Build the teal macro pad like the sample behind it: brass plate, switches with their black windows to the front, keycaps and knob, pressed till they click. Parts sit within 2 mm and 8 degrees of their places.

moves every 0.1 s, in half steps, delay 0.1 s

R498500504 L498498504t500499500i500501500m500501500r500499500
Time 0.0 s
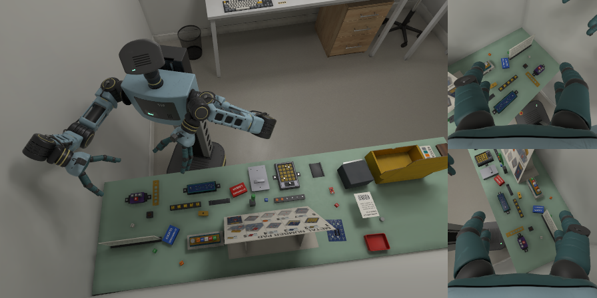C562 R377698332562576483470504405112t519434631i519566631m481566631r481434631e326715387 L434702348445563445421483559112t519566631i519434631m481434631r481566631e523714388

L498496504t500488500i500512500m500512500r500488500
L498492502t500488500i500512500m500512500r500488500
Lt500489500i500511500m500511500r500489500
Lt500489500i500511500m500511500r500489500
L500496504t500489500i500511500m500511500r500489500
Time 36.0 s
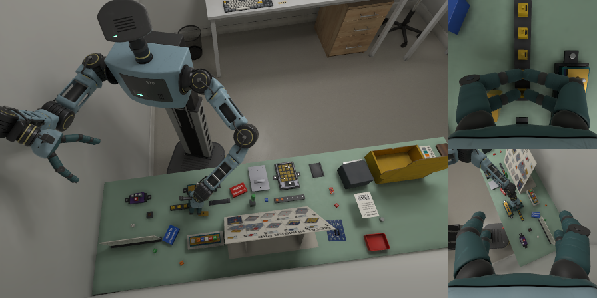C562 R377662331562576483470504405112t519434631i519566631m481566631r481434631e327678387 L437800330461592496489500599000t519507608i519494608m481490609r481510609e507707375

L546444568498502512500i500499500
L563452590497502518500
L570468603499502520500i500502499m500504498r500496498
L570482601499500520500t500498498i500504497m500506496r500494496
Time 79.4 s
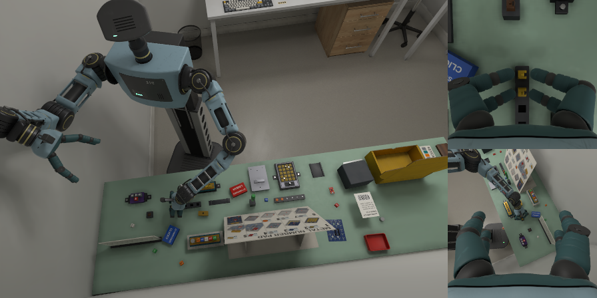C562 R377662332562576483470504405112t519434631i519566631m481566631r481434631e326678387 L413801327451587495490500599020t519518609i519482609m481482609r481518609e493716371

L500512502
hold
hold
hold
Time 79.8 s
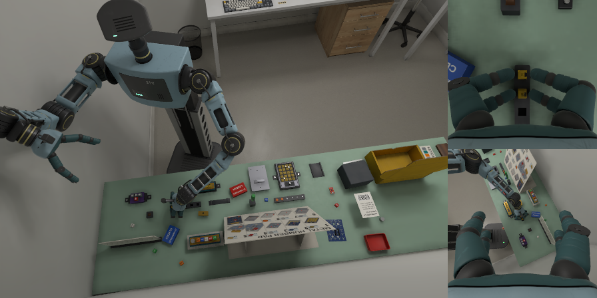C562 R377662332562576483470504405112t519434631i519566631m481566631r481434631e326678387 L413802327451587495490500599020t519518609i519482609m481482609r481518609e492717371

hold
hold
L500498502
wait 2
Lt500495500i500505500m500505500r500495500
hold
Lt500495500i500505500m500505500r500495500
Lt500495500i500505500m500505500r500495500
Lt500495500i500505500m500505500r500495500
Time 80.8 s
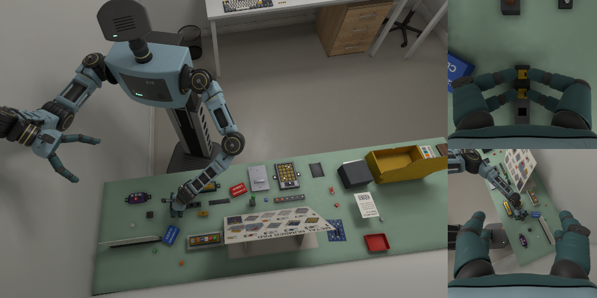C562 R377662332562576483470504405112t519434631i519566631m481566631r481434631e326678387 L413802327451587495490500599009t519513609i519487609m481487609r481513609e492717371

Lt500495500i500505500m500505500r500495500
Lt500495500i500505500m500500499r500501500
Lt500496500i500505500m500499499
Lt500499499i500501499m500504498r500497498
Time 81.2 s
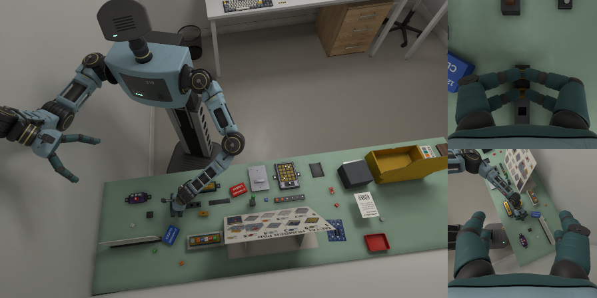C562 R377662332562576483470504405112t519434631i519566631m481566631r481434631e326678387 L413802327452587495490500599000t519506610i519493610m481488610r481512610e492717371

Lt500500498i500501498m500505498r500495498
Lm500504498
Lr500496498
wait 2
L500484502
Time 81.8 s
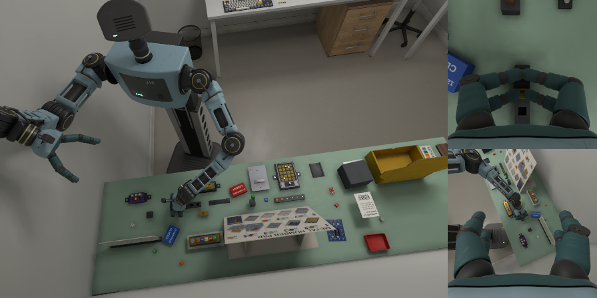C562 R377662332562576483470504405112t519434631i519566631m481566631r481434631e326678387 L413802327452587495490500599000t519507608i519493608m481489609r481511609e492717371

L504468506
L517452519500500502500
L537444535500500506500
L560450558500500510500e583458535
